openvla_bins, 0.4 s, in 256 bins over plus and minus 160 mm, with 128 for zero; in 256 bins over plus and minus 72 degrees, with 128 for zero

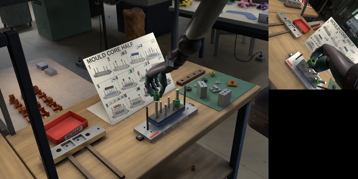R 83 15 1030, 5 87 50, -88 -20 44, 16, tips 15 32 125, 21 62 125, 3 63 126, -12 57 122, -28 59 109. Base. Camera 702, -6 -86 -50

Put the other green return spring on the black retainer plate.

128 131 132 131 128 128 2 128 128 128 128 128 128 128 128 128 128 128 128 128 128 128 128 128 128
